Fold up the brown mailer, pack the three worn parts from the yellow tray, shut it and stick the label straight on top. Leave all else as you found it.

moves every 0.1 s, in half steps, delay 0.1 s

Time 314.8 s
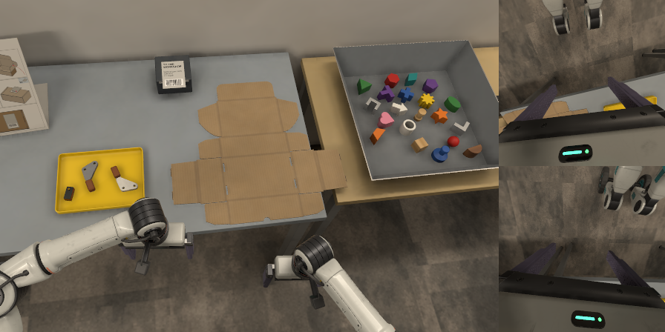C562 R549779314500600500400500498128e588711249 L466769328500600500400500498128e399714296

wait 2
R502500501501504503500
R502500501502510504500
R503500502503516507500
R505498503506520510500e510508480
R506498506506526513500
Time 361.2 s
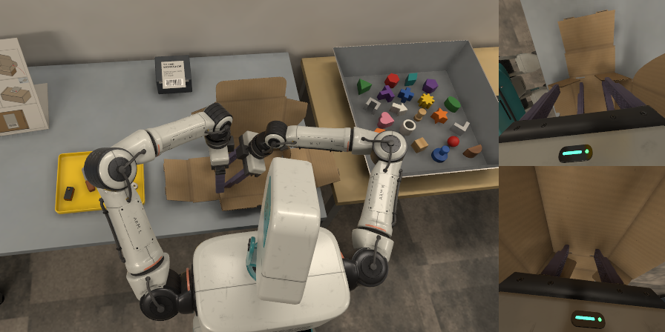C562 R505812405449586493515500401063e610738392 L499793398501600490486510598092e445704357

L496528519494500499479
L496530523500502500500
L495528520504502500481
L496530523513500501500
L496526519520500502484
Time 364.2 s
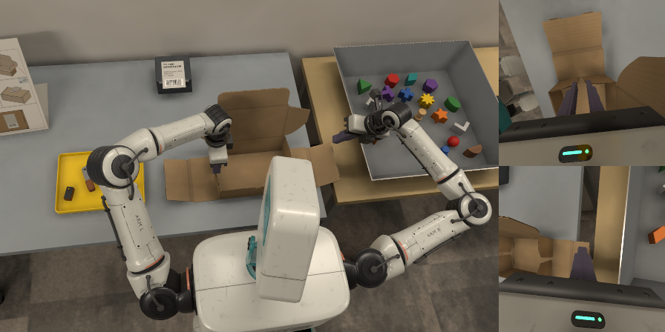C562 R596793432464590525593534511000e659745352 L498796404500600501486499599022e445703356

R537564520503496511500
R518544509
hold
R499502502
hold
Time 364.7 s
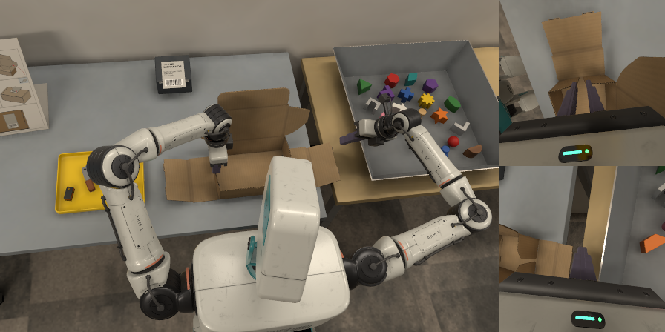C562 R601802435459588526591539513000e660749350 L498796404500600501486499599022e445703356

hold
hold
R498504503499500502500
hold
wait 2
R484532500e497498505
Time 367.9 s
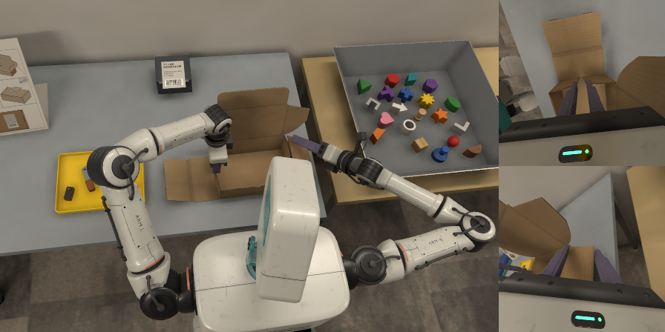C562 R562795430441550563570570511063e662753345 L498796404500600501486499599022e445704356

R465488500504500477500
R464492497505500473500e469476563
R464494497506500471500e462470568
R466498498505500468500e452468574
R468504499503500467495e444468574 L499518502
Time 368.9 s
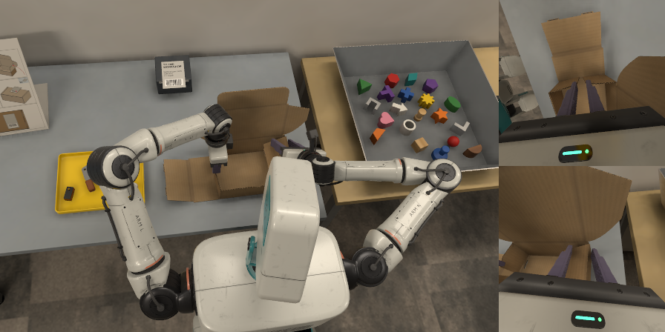C562 R549798429475566571597519515042e638740377 L498796404500600501486499599022e445704356

R502540501503500467490
R506536501501500479500
R504536500497498493490
R509536501496500500487
R509536501497502501490
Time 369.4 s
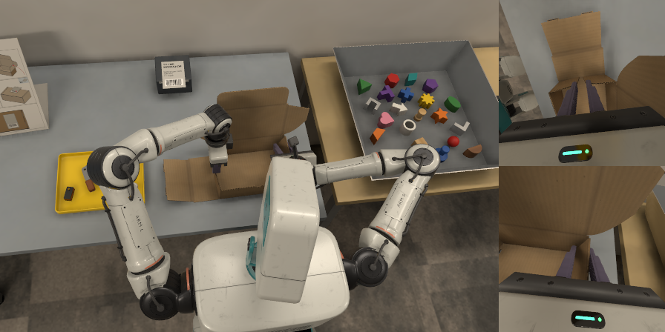C562 R551804429488567573599500516024e632741382 L498796404500600501486499599022e445704356

R508532502498502499490
R508526502497502498489
hold
R502518501498502499495
hold
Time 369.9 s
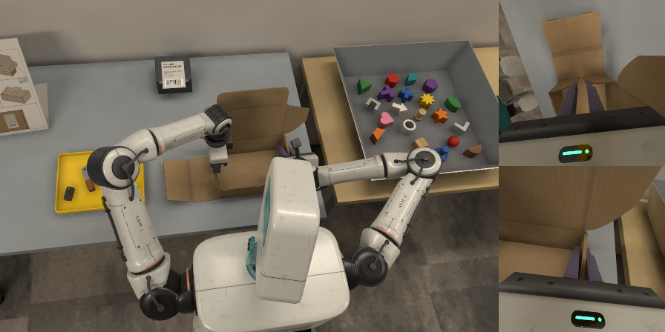C562 R552807429488568573599500516011e633742382 L498796404500600501486499599022e445704356

R500518500
R502526501502502501500
R502534501504502500500
R502540501505500499500
R502544501507500500500e492524509
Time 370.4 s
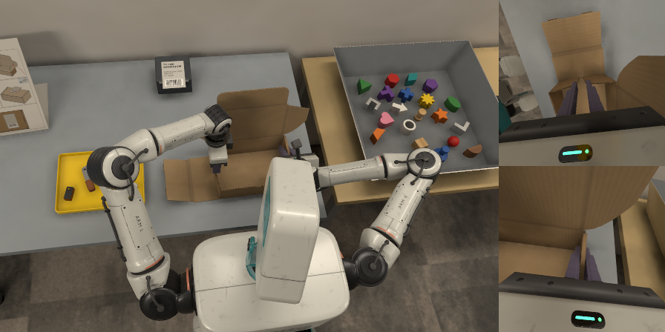C562 R553808429488567573599500516010e633743382 L498796404500600501486499599021e445704357

R502542501509500501500e492524509
R502536501
R502524501504500500500
R502514501498500499500
R501506503
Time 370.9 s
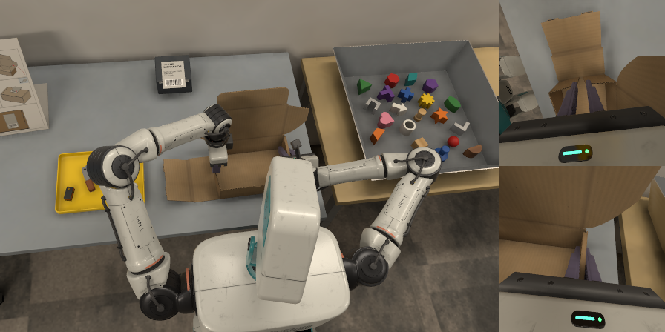C562 R553809429488570570599500516010e633742382 L498796404500600501486499599021e445703357

hold
hold
L488484493504504500503
L476456486513510501495
R501504505 L464456483518532497500
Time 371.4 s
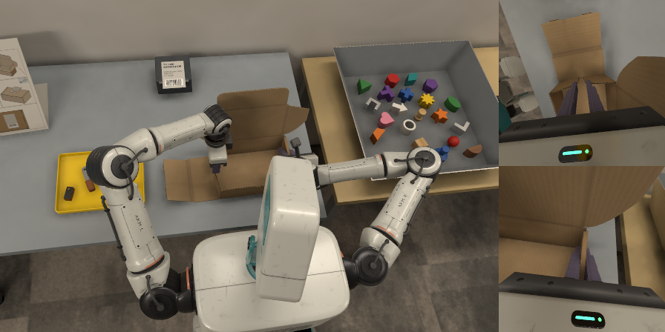C562 R553809428489570570599500516010e633742382 L496794403500600504488496599022e442700352

L453476486519554495494
L443490490520564493500
L442494489520564493491
L439496489519564495500
L438498495521564496500
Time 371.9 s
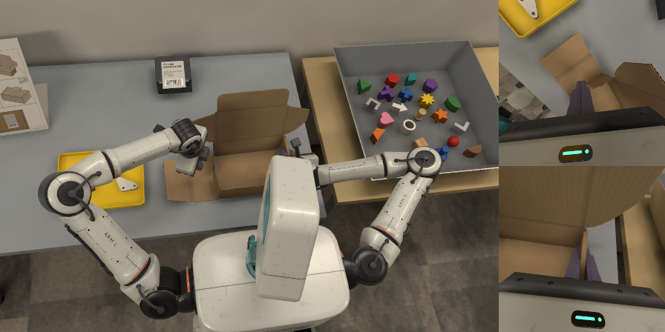C562 R553809429488570570599500516009e633742382 L482788399512597521538476589000e416708336

L434504509524564498500
L428512527529562499500e427594447
L424518541531558500500
L422522549532556501500
L426528547533554499500
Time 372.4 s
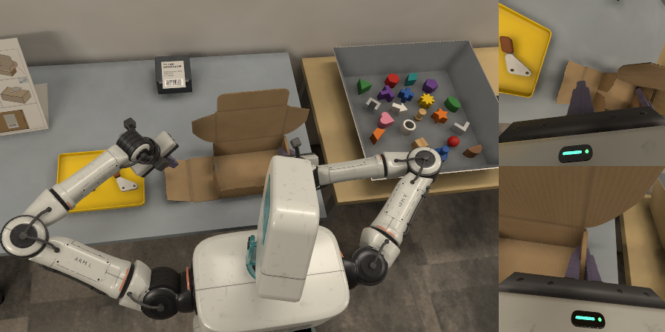C562 R553809429488570570599500516009e633742382 L463790405530589533578457545000e398731321

L433538539530548497500
L451550524520530493500
L469558509509510489500
L485540502
L495514501
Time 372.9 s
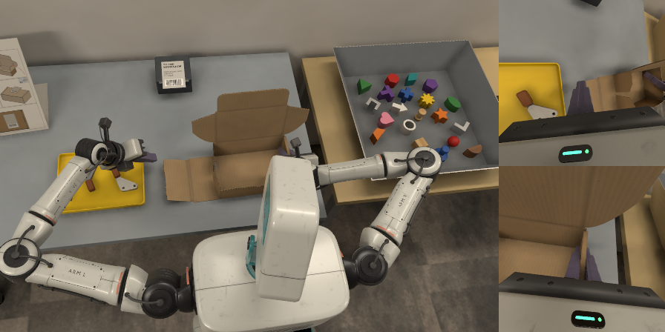C562 R553809429488570570599500516009e633742382 L449802412546580538583446513000e394743315

hold
hold
hold
hold
L503500499
hold
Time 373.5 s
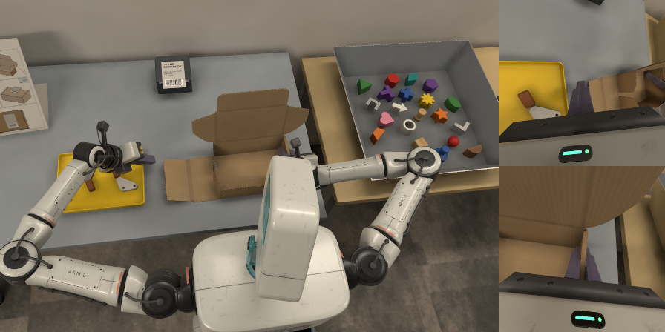C562 R553809429489570570599500516009e633742382 L449803412546580538583446513000e394743315

hold
hold
L515530502
L529554506
L534536506
L532500505
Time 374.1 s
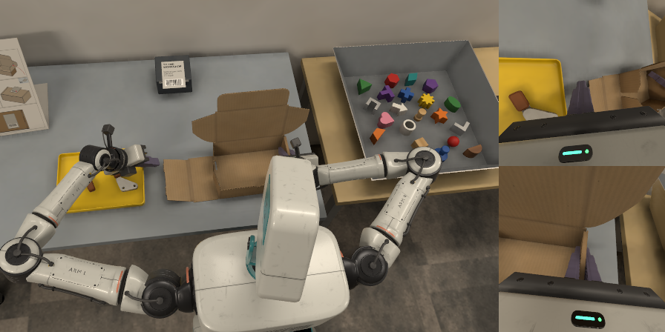C562 R553809429489570570599500516009e633742382 L453809413546580538583446514000e394743319

L530480504e506482513
L532474505501500498500
L532464505
L532456505500500500524
L533454508506496501500
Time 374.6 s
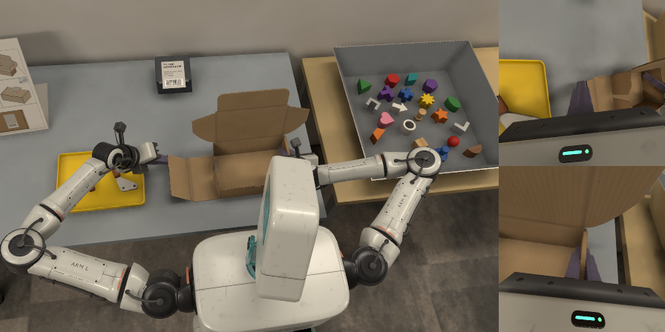C562 R553809429489570570599500516009e633742382 L461802414546580539583445513000e396738322

L533460508513490501540
L534478506522486494540
L535498507527482490536
L536504505523484488500e492524486
L535500504516490489505
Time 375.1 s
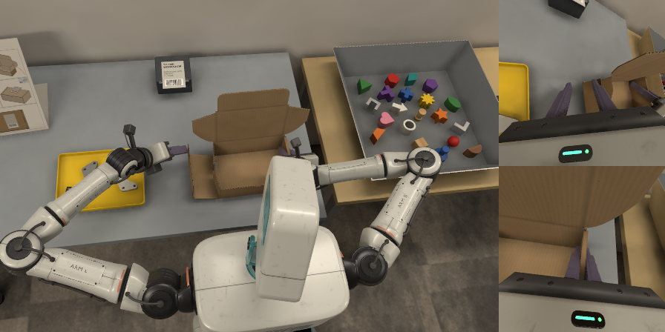C562 R553809429489570570599500516009e633742381 L470796416543570557579440513058e395740319

L532500505513490489500
L535500507515490490500
L543504507517488491500
L547508507518486490500e506536536
L545504506516488489500e506544534
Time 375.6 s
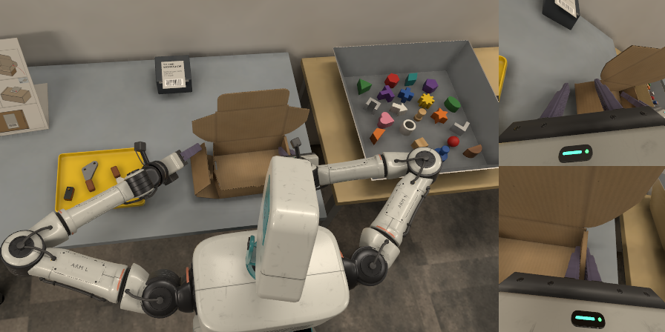C562 R553809429488570570599500516009e633742382 L480796417541556572572432512063e395745324

L527500505509494493500e502528520
L510500503503498499500e503510511
hold
L499502502
hold
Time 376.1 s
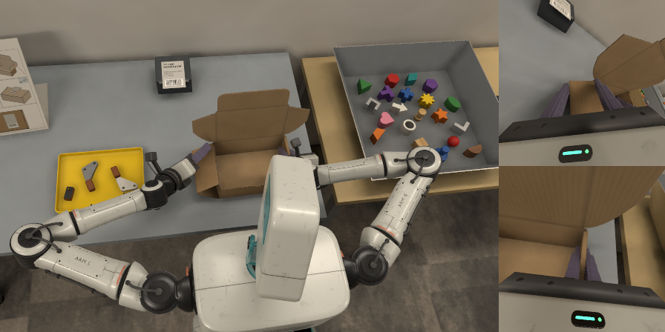C562 R553809429489570571599500516009e633741382 L485796418540550577569428511064e396749327

hold
L499500502500500500500
hold
hold
L514496504504496505494
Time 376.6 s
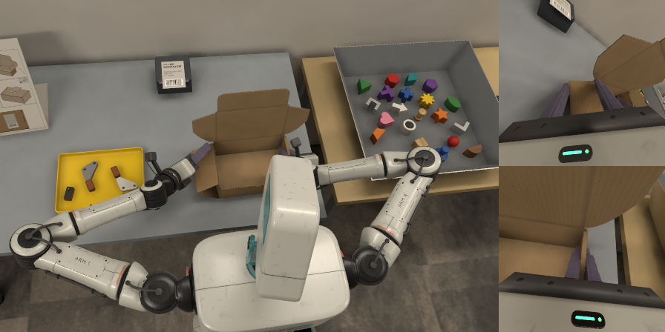C562 R553809429489570571599500516009e633741382 L485796418540550577569428511064e396749326

L528490507506492510492
L538486506501496517500
L536488505497498524500e539462572
L536490505495500527500e551452575
L536494505495500532500e555450575
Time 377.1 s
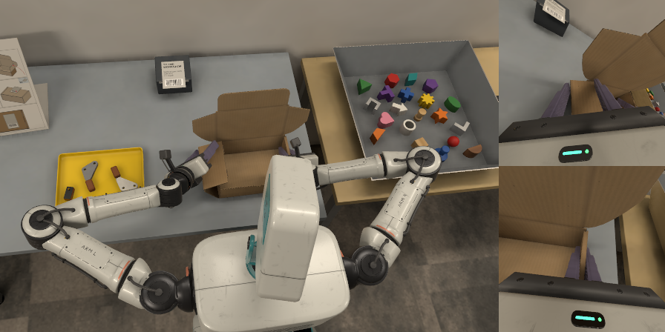C562 R553809429489570571599500516009e633742382 L492793419529554579578439513056e404742343

L536498505495500532500e568448573
L534504506495500532496
L521516503494500534500
L511526502493500535495
L502534501495500536500
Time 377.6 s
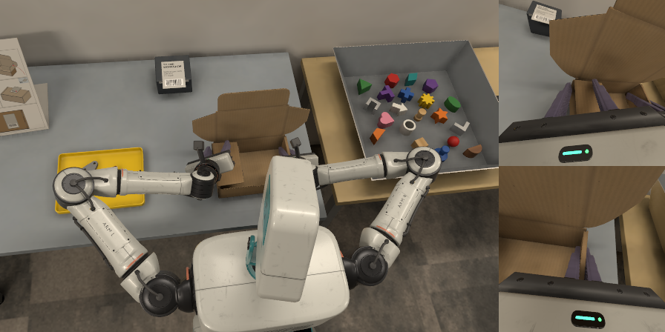C562 R553809429489570571599500516009e633742382 L500795421508565576594470515048e423731360

L500538500495500536492
L498538499493500535500e567484535
L500540500492500533490
L496534500495500520500
L497534498497502505487
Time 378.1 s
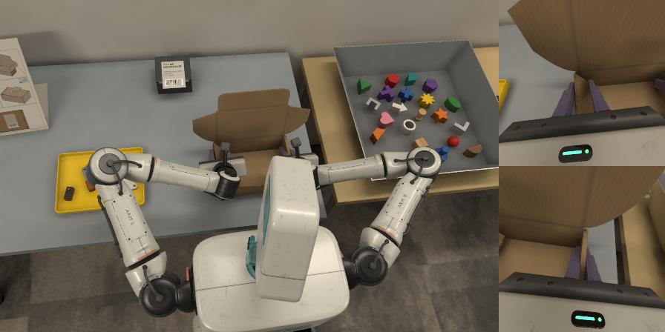C562 R553809429489570571599500515010e633742382 L499803420488567573599500517032e439729369

L492532498
L492532498497500498490
L494530499496498500490
L494528499497498498490
hold
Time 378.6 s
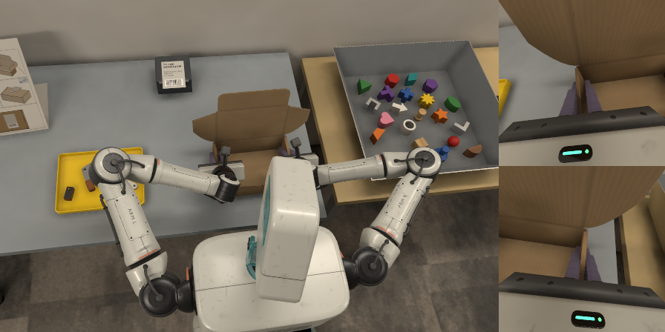C562 R553809429489570571599500516010e633742382 L497807420488568573599500516014e436731368

L499518502497500501496
L502514501497500501496
L502516501498500499496
L499522502503500499500
L499530502504500500500
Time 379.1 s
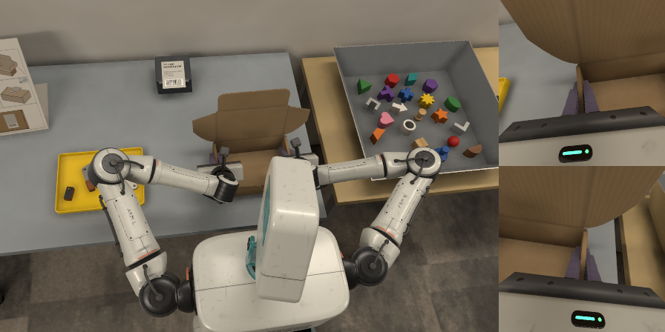C562 R553809429489570571599500516009e633742382 L496808420489568573599500516010e436732368

L500536500506500501500
L500540500509500501500
L502540501
L500532500
L499520502505502503500e512506507
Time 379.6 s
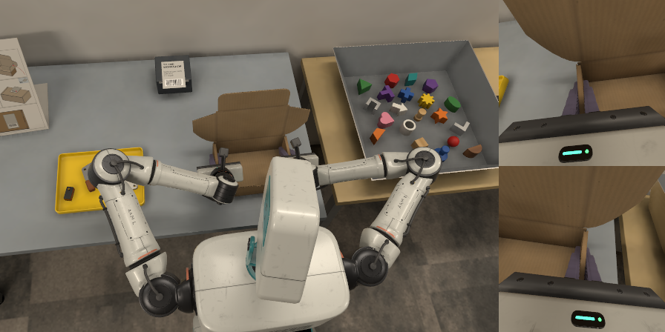C562 R553809429489570571599500515009e633742382 L496809420489569572599499516010e436733369

L501508503503502502500e508496502
L500502504506500501500
hold
hold
R500514504508500502500
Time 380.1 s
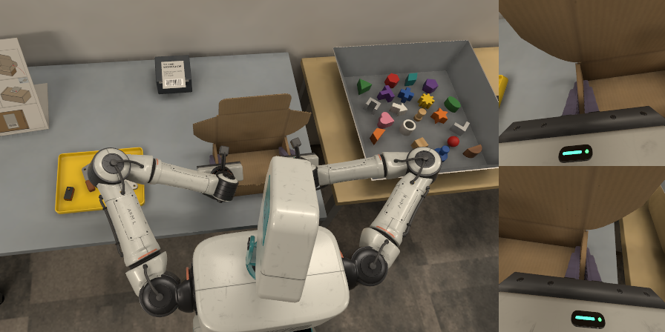C562 R553809429489570571599500515009e633742382 L497810419489570570599500516009e436731368

R500522504512500503500
R500530504512500503500
R499536502512498503500
R499536502 L500502507
R502534501511500502500
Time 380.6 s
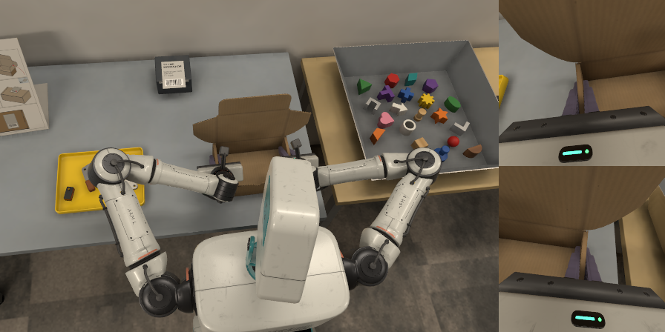C562 R553809429488567573599500516010e633743382 L496809419488570571599501516009e436731369

R504524500504502500500e492510505
R504512500500502500500e499498502
R502504501
hold
hold
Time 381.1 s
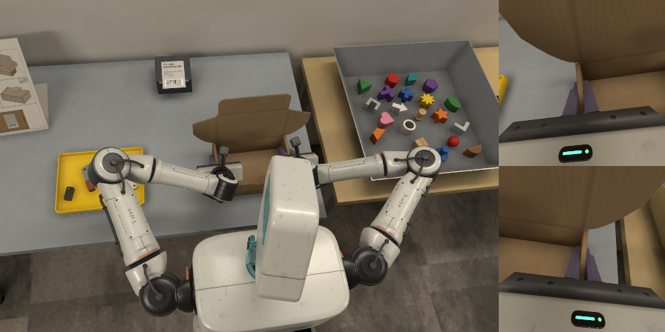C562 R553809429489570570599500516010e632741382 L496809419488570571599500516009e436731369

R501504503506500501500
hold
hold
R501504503506500501515 L500504504504500500515
hold
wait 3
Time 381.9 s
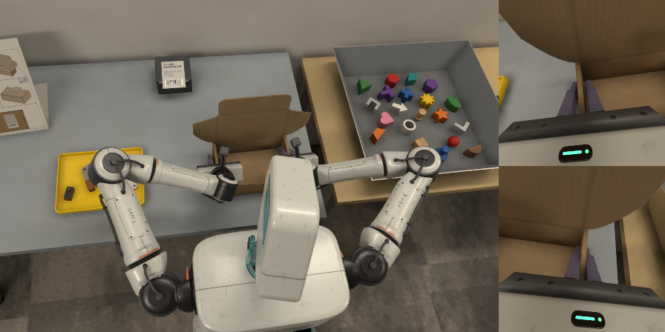C562 R553809429489570571599500516017e633741382 L496809420489570571599500515024e436731369

hold
R500502500 L499500502
R500490500 L500486500
R502470497502500501500 L499468497501498498500
R505444480485500498500 L501446479485498498500
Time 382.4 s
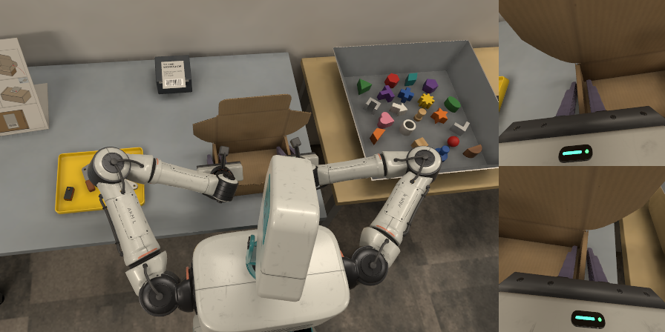C562 R553808429489570571599499516025e633740381 L496807419489569571599500516024e435729368

R508430463466500494500 L505430461466500494500
R507428457459500494500e502440478 L507428457460500493500
R502438462459500494476e492450486 L508440463459500494476
R498460473469500493500e482466499 L508462475469500498500
R497484482482500491500 L506484485480500502500
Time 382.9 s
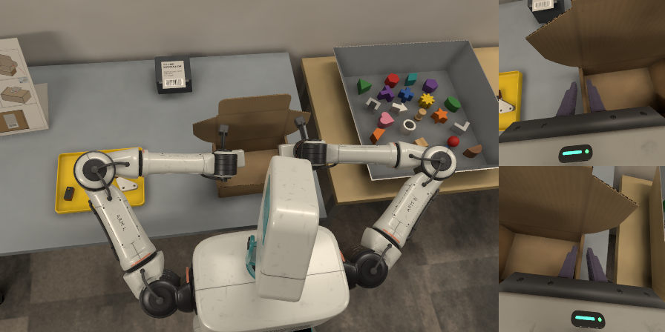C562 R555791420493588547599499516025e633727377 L498790410492588547599501516024e432720361

R497502489493500489500 L507502492490500508500
R498510496499500490500 L505510496497500510500
R498514499 L503514499
R498518499 L500518500
R500524500 L500526500
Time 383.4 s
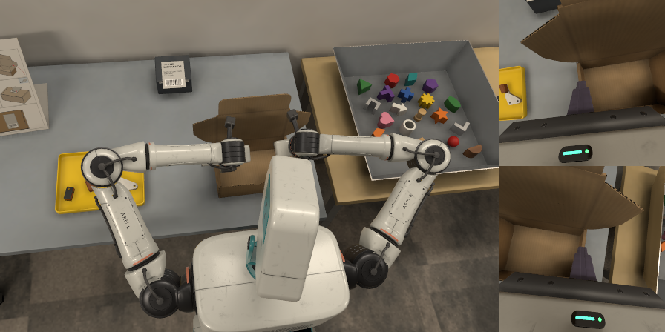C562 R554792418500591542598493516000e629726380 L499792409487590541599507516000e436720363

R500530500 L500530500
R502532501 L500530500
R502528501 L497526501
R503506499 L497504501e500494496
R502484501 L497484501
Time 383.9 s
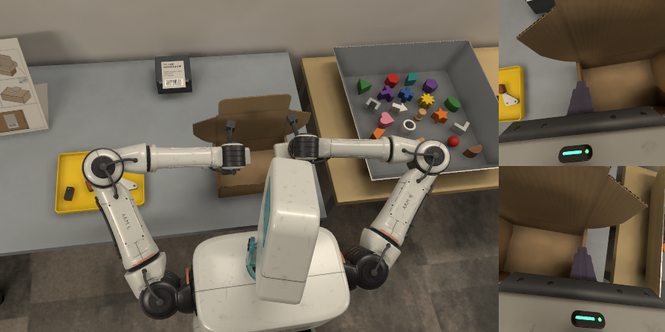C562 R554793418499590544598493516000e629726380 L499793409487590542599507516000e436719363

R500480500 L500478500
hold
hold
hold
hold
